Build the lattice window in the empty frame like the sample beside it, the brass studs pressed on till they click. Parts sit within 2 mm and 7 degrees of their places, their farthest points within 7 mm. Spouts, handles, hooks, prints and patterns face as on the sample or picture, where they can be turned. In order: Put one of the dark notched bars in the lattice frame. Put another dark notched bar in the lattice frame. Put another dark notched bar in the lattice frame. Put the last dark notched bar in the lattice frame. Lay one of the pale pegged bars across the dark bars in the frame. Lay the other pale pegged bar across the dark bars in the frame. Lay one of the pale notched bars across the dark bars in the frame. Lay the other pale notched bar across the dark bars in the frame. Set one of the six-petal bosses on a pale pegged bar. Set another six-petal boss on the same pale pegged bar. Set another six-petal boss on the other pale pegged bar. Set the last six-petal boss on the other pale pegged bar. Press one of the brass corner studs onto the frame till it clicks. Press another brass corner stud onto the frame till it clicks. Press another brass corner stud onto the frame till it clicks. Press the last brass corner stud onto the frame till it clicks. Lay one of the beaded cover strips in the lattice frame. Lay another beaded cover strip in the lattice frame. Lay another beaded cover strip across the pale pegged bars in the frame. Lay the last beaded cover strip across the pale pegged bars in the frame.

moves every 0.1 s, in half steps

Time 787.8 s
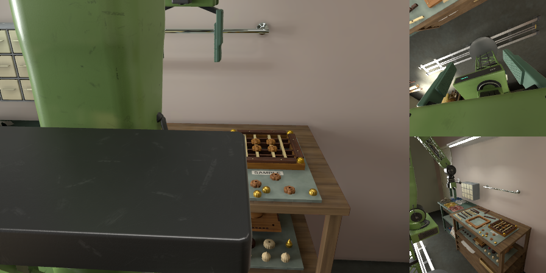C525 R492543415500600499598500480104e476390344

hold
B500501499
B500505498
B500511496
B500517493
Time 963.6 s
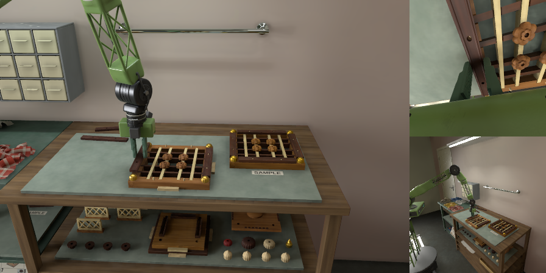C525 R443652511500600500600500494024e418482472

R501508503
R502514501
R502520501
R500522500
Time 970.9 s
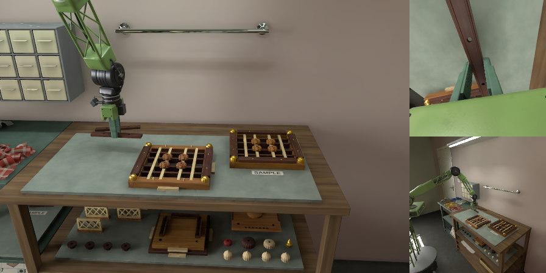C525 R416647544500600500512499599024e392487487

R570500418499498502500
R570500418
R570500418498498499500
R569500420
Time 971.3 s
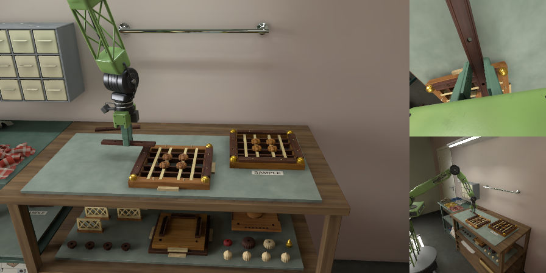C525 R431647526500600500511500599024e405482479

R569500420500498500500
R570500418500498500500
R570498418500498500500
R569500420
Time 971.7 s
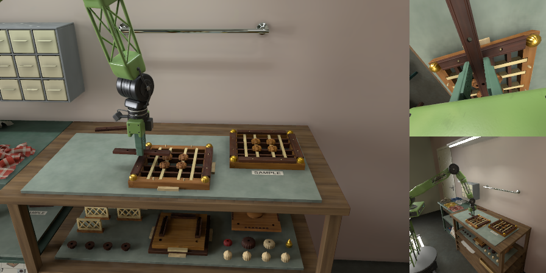C525 R446647509499600501509499600024e419479469

R569500420498498499500
R570500418
R570500418500498500500
R568500421500498500500
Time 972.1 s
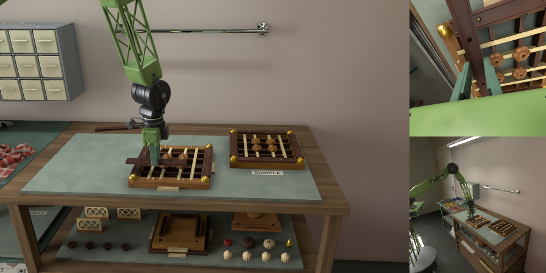C525 R461647491499600501508499600024e432477458

R559504431
R546508444
R530518465
R514524484500498500500
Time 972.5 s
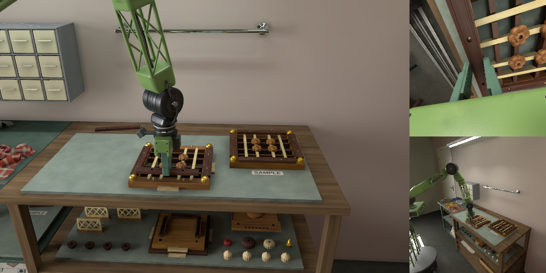C525 R469650481499600500507500600024e441478451

R504518495
R501506498
hold
hold
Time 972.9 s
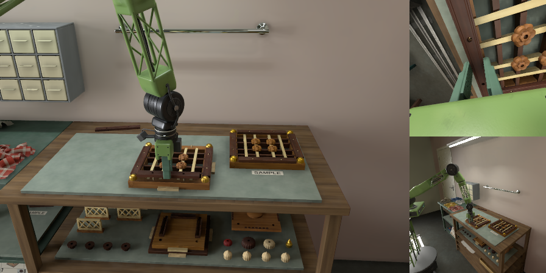C525 R470652481499600500507500600024e443480451

R500508500
R500516500
R502522501
R500522500
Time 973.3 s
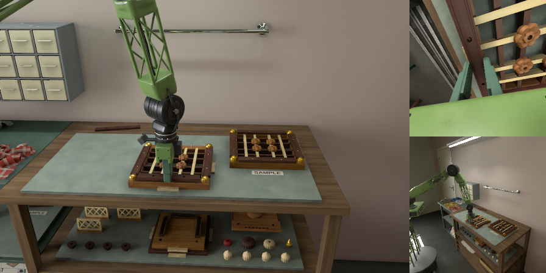C525 R470654481500600501507500600024e443482452

R498524499
R500528500
R498520499
R498520499
hold
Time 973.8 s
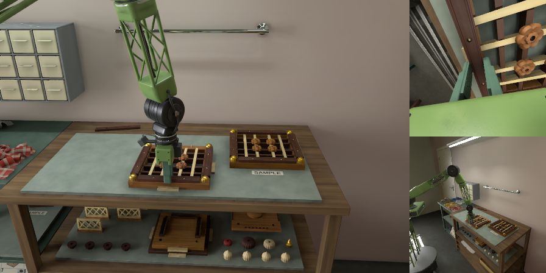C525 R470656481500600501507499600024e444484453

hold
R498510499498500499510
R498502499498500499508
hold
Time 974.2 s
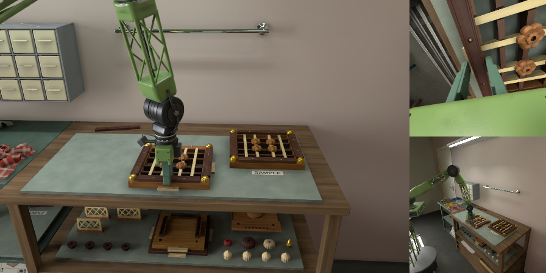C525 R470656480500600500507500600033e444483453

hold
hold
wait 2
R499484502
R497470505
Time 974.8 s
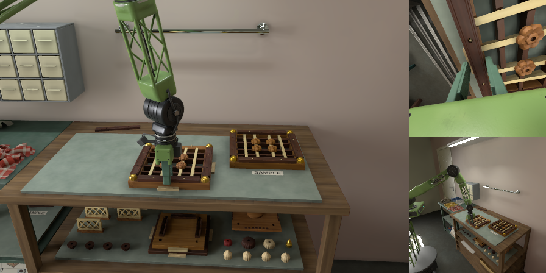C525 R470655481500600500507500600033e443482452

R489462519
R477466540499498502500
R464476567499496502500
R451488585500496500500
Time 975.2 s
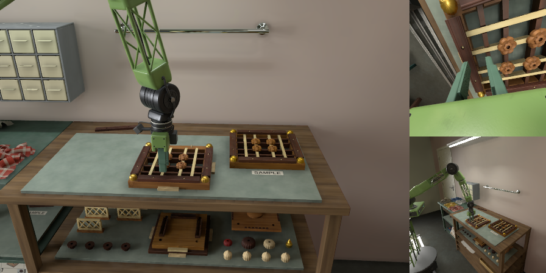C525 R465648489499600500505500600033e436478455

R445498593500496500500
R444500595500496500500
R447500594500496500500
R447500594502494501500
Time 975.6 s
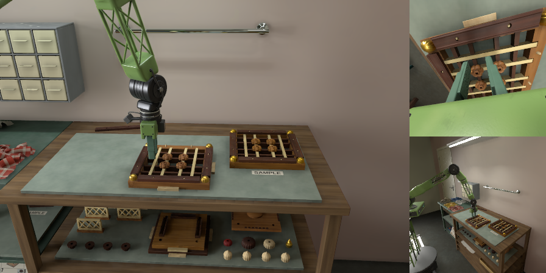C525 R454648509500600499502501600033e424481467

R447500594
R447500594500496500500
R446500596500494500500
R444500595
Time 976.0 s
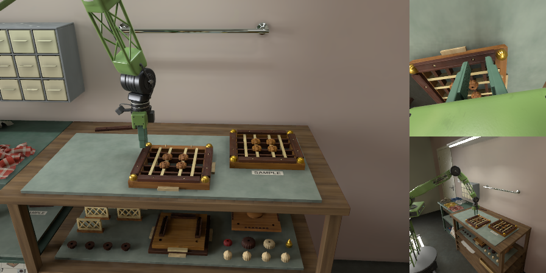C525 R442647529499600499498501600033e413486477

R445500593503496499500
R447502594503496499500
R447500594500496500500
R447498594500496500500
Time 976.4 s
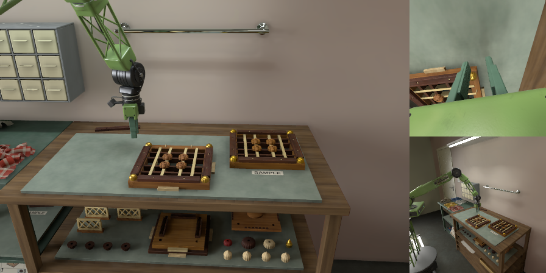C525 R431647550500600500496500600033e402492485

R445500593500494500500
R447502594502494501500
R446502596
R447502594502496501500
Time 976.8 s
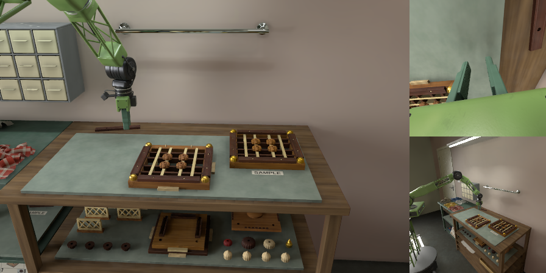C525 R419647570499600500492500600033e392502494

R447500594501496498500
R447500594501496498500
R445504593502494501500
R449512589
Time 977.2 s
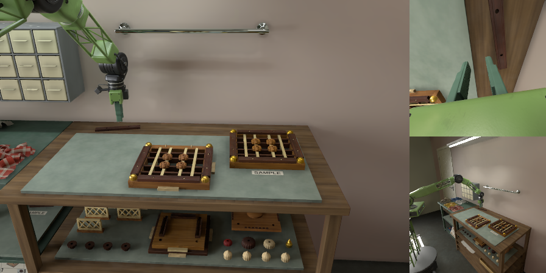C525 R407647590500600500488500599033e383515501

R460530570500496500500
R472548551
R485550526
R495540511
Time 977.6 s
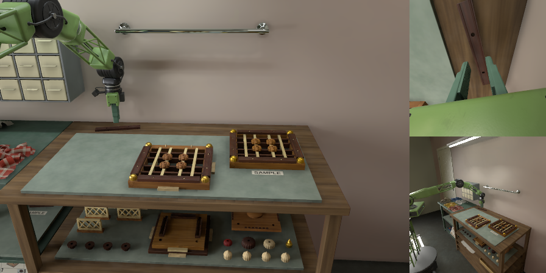C525 R401656602500600499487501599033e378532507

R498520504
hold
hold
hold
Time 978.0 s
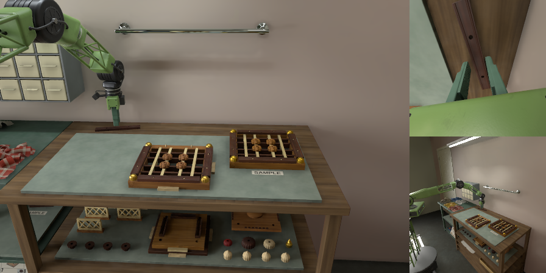C525 R401658602500600500487500599033e378534507

R500516500
R502528501
R503532499
R501524498503500499500
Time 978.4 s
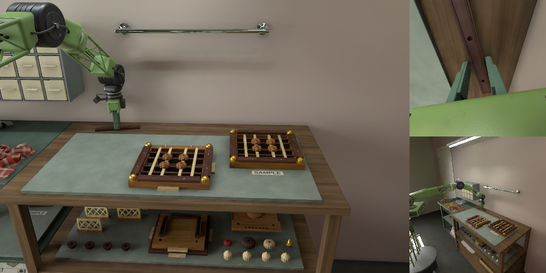C525 R401663602500600499487501599033e378538508

R500514500
R500506500500500500500
R500502500
R500500500500500500468
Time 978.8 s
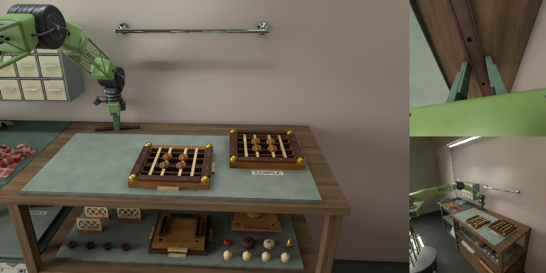C525 R401665602500600500487500599033e378539508

hold
hold
hold
hold
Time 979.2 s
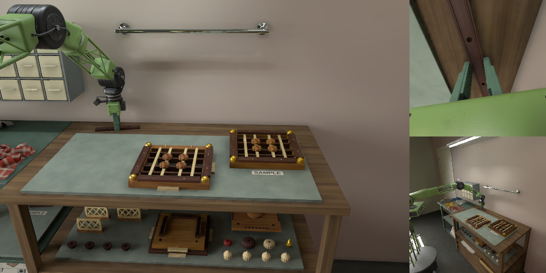C525 R401665602500600500487500599025e378539508

hold
hold
hold
R500482500
